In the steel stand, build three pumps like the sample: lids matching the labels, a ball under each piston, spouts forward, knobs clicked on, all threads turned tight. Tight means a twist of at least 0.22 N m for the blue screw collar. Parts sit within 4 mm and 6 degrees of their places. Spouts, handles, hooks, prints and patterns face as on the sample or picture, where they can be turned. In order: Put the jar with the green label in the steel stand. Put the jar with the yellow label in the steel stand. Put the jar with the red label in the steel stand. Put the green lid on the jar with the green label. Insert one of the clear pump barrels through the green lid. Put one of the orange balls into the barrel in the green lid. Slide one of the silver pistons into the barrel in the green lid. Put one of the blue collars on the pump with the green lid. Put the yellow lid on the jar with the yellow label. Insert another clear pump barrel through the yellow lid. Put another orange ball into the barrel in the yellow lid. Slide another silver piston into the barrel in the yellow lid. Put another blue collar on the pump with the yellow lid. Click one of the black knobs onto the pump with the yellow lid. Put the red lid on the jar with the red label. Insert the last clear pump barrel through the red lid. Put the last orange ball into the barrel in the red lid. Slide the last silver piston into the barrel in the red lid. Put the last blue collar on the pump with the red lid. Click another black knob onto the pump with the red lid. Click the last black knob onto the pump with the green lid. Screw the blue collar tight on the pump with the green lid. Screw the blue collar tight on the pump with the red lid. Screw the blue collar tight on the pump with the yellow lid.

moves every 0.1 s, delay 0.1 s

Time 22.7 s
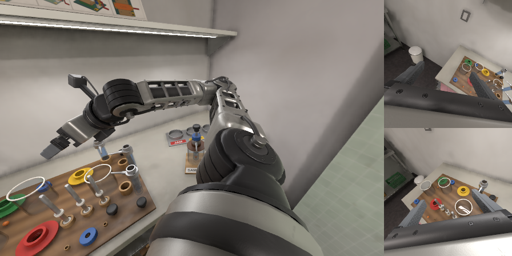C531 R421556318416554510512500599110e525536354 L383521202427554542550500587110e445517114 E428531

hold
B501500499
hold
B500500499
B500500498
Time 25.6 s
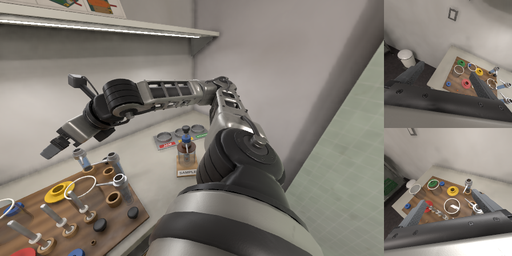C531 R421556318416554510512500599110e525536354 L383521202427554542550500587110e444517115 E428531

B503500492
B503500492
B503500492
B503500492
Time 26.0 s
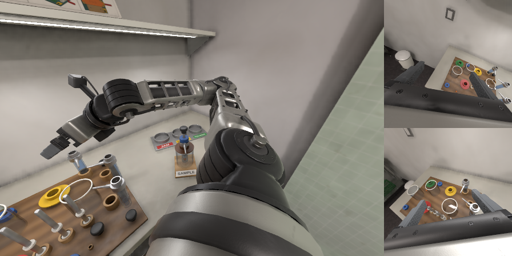C531 R421556318416554510512500599110e525536354 L383521202427554542550500587110e445517114 E428531

B503500492
B503500493
B502500493
B502500494
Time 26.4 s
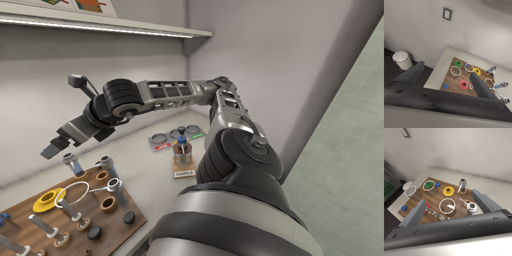C531 R421556318416554510512500599110e525536354 L383521202427554542550500587110e445517114 E428531

B502500494
B502500494
B502500495
B502500496
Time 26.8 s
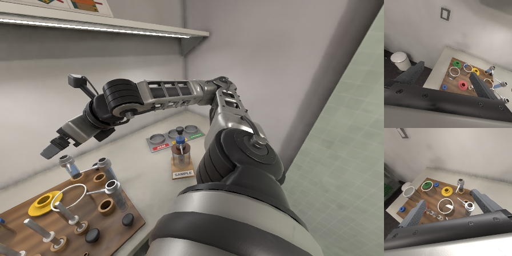C531 R421556318416554510512500599110e525536354 L383521202427554542550500587110e445517114 E428531

B502500496
B501500496
B501500497
B501500498
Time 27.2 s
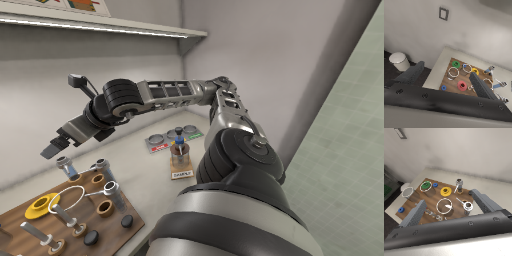C531 R421556318416554510512500599110e525536354 L383521202427554542550500587110e445517114 E428531

B501500498
hold
hold
B501500495
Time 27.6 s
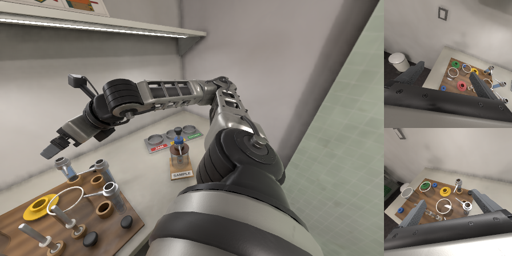C531 R421556318416554510512500599110e525536354 L383521202427554542550500587110e445517114 E428531

B504500487
B506500483
B505500489
hold
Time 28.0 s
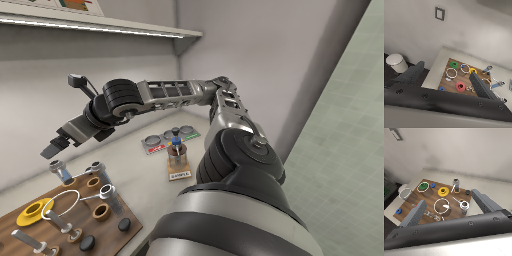C531 R421556318416554510512500599110e525536354 L383521202427554542550500587110e445517114 E428531

hold
hold
hold
hold
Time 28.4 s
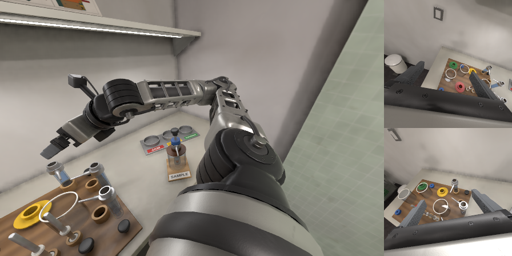C531 R421556318416554510512500599110e525536354 L383521202427554542550500587110e444517115 E428531

E507500
E530498
E562495
E593493
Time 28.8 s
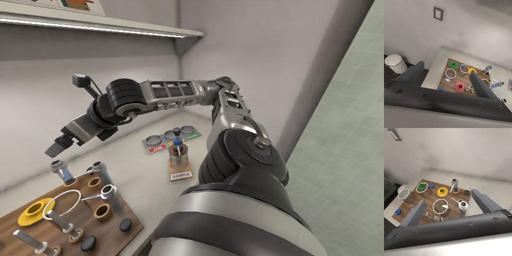C531 R424556320417554513515500599110e529536353 L382521206429554544553500585110e441517117 E430531

E612491
E611491
E591493
E557496
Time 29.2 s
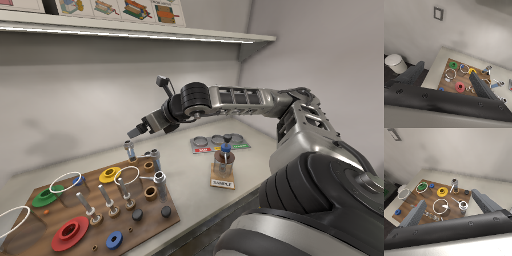C529 R470557344430554546555500584110e580537330 L384522257454554570583500555110e400518152 E455529

hold
hold
hold
hold
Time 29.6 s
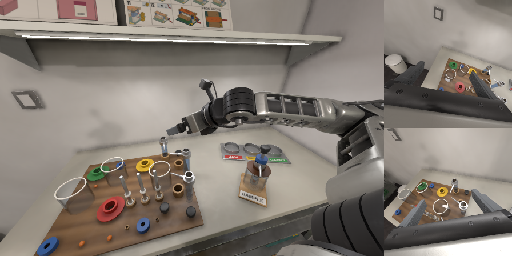C529 R493557348440554559570500572110e598537313 L392522279468554578592500538110e388518173 E466529

hold
hold
R488503501499500499500
R474506502497500497500
R461513504496500496500
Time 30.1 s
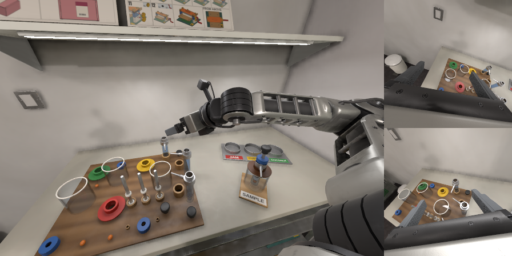C528 R492558348440555559570500571110e596537314 L392522280468554578593500538110e387518173 E466529

R454519504495501495500
R451522504494501495500
R451522504495501495500e444494523
R451524504495500495500e444496517
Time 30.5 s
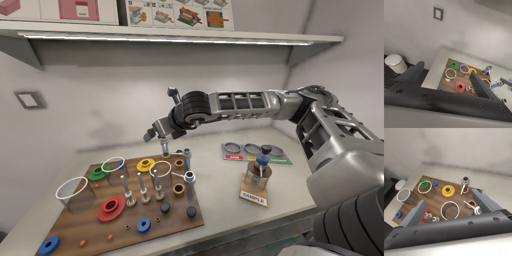C529 R471566350446564554571501570110e575533327 L392522280468554578593500538110e388518173 E466529

R452524504495500495500e445499512
R452524504495501495500e443501507
R452524504495501495500
R452525504494500495500
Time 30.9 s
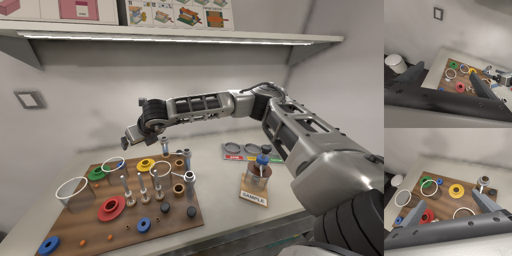C529 R452575351451571550572500570110e550532333 L392522280468554578593500538110e388518173 E466529

R453525504494500495500
R454527504495500495500
R455528504495501495500
R458529504495501495500
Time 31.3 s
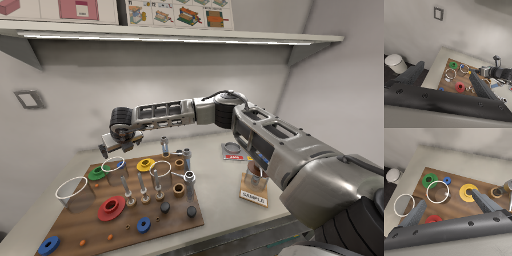C529 R431587353457579544572500569110e527536331 L392522280468554578593500538110e388518173 E466529

R464528504496500496500
R476524503497500497500
R487519502498500498500
R495511502
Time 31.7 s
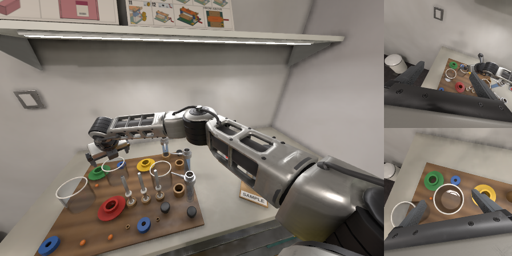C529 R416600354464585539573500569110e507544323 L392522280468554578593500538110e388518173 E466529

hold
hold
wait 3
R500499501
hold
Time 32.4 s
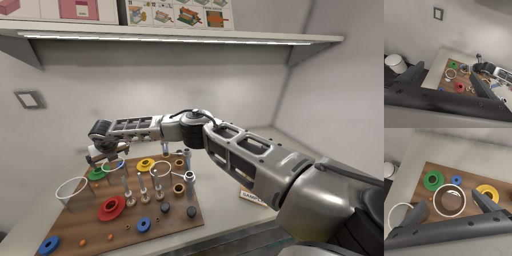C529 R415602354464585538573500569110e505545321 L392522280468554578593500538110e388518173 E466529

hold
hold
R500508500
R500516500
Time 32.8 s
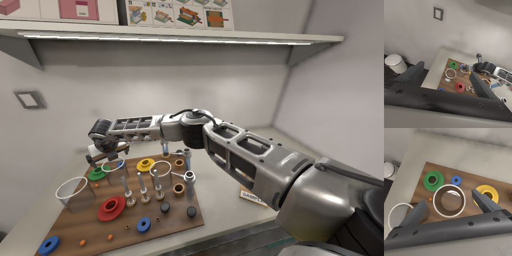C529 R415601355464585538573500569110e505545321 L392522280468554578593500538110e388518173 E466529

R500521500
R499522500
R499519499
R500514500
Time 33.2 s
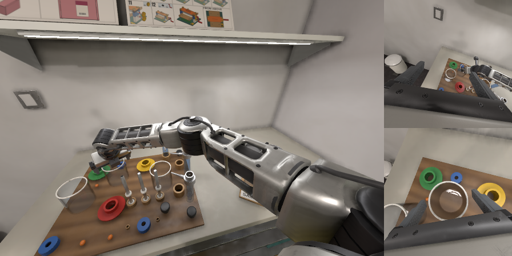C529 R415611355464585538573500569110e504550320 L392522280468554578593500538110e388518173 E466529

R500508500
R500503500
hold
R500500500499500500472
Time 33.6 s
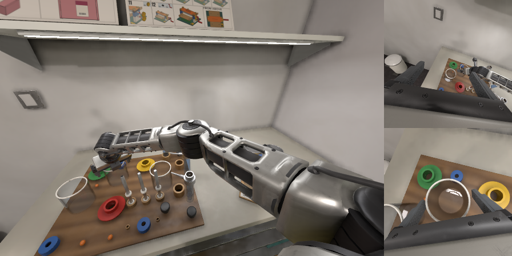C529 R415613355464585538573500569110e504552320 L392522280468554578593500538110e388518173 E466529

hold
R500500500500500500500
hold
hold
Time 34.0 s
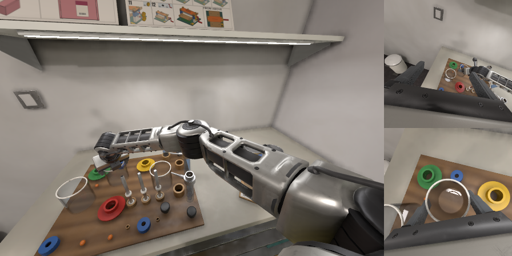C529 R415613355464585538573500569087e503552320 L392522280468554578593500538110e388518173 E466529

R500500500500500500494
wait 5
R500500499
hold
hold
hold
R501486501500502500500
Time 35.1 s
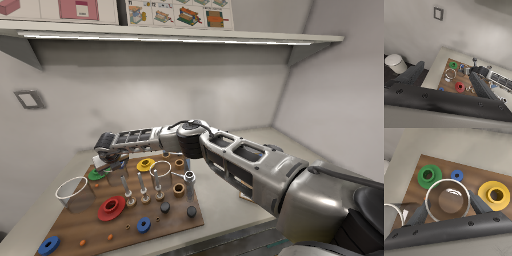C529 R415613354464585538573500569087e504552320 L392522280468554578593500538110e388518173 E466529

R501470501500504500500
R504455503500506500500
R508449504500508500500
R513447507500510500500
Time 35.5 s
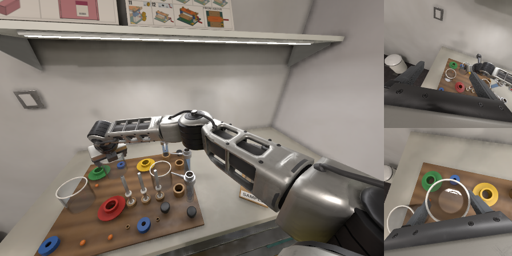C529 R415602355466585540576500565087e505546321 L392522280468554578593500538110e388518173 E466529

R519449509500510500500
R527454513500510500500
R534460517500510500500e525474510
R540469520500510500500
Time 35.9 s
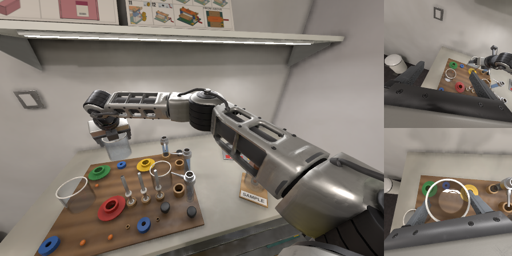C529 R426578360473585545586500551087e510534324 L392522280468554578593500538110e388518173 E466529

R545477522500510500500
R549485523500510500500
R551491523500511500500
R551498523500511499500
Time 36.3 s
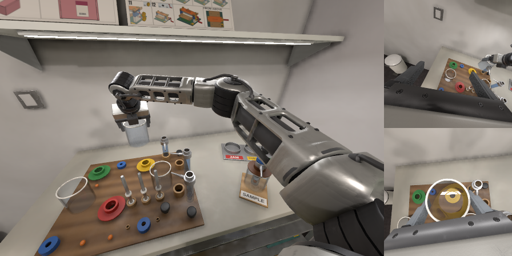C529 R446569369480585549593501537087e525527329 L392522280468554578593500538110e388518173 E466529

R551502523500510499500
R552505522500510500500
R552506521500510500500
R552507520499510500500
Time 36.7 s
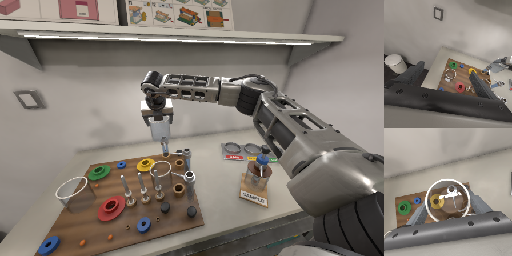C529 R468570379488585551597500522087e542528332 L392522280468554578593500538110e388518173 E466529

R552507519500510500500
R553508518500510500500e535504497
R553508517500510499500e533503495
R553507517500510499500e533505493
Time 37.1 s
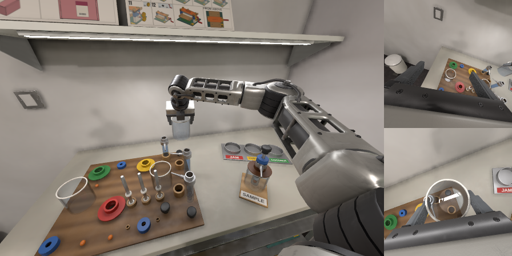C529 R491574387496585552600500507087e559530332 L392522280468554578593500538110e388518173 E466529

R553507515500510500500e532506492
R554507514500510500500e530505491
R554507513500510500500
R554506512500510500500
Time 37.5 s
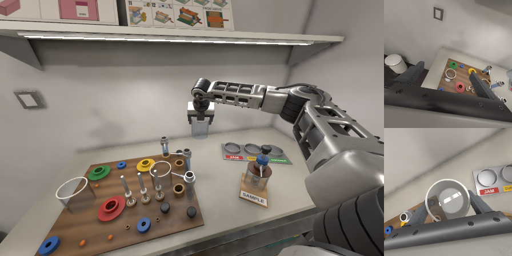C529 R515577394504585552600500492087e573532328 L392522280468554578593500538110e388518173 E466529

R554507511500510500500
R555507510500510500500
R555507509500511500500
R555507508500511500500
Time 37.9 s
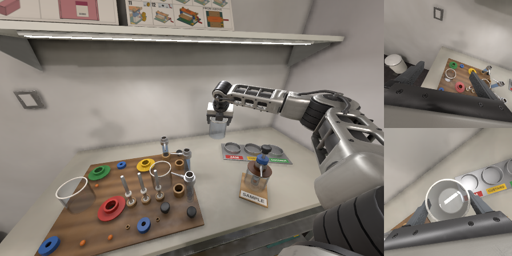C529 R539580399511585551597501477087e585536323 L392522280468554578593500538110e388518173 E466529

R556507507500510499500
R556506506500510499500
R555506505500510500500
R555507504500510500500
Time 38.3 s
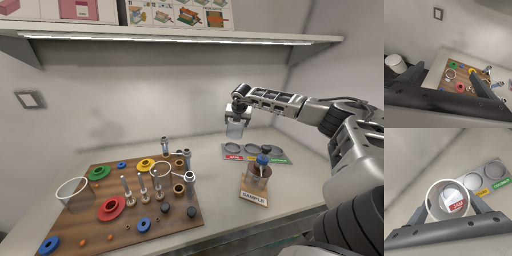C529 R560583401519585548593500464087e593539317 L392522280468554578593500538110e388518173 E466529

R555508503500510500500
R555508503500510500500
R555508502500510500500
R555510501501510499500
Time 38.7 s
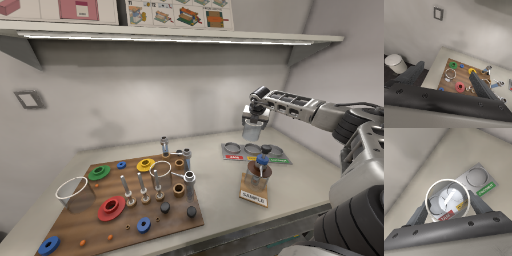C529 R588587403526586544586500449087e599541312 L392522280468554578593500538110e388518173 E466529

R554512501501510499500
R554514501500510500500
R552517500500510500500
R547522499500510500500
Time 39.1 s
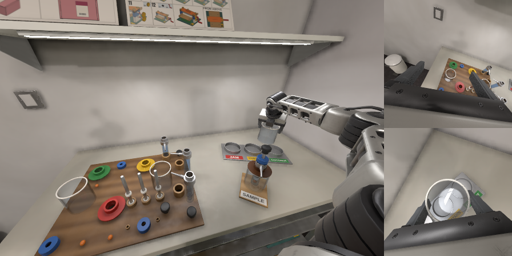C529 R611593403533586540577500436087e601542310 L392522280468554578593500538110e388518173 E466529

R539526500500509500500
R524525500500506499500e492502509
R511521500500504499500e494502507
R502512500e497500504
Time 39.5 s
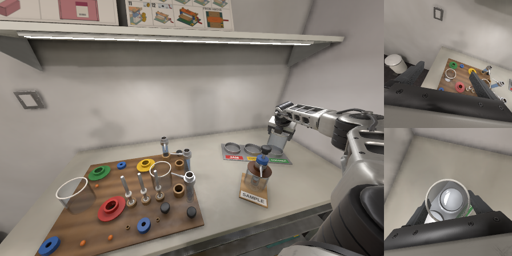C529 R626604403538585536569500428087e599544312 L392523280468554578593500538110e388519173 E466529

hold
hold
hold
R500503501
R500506501
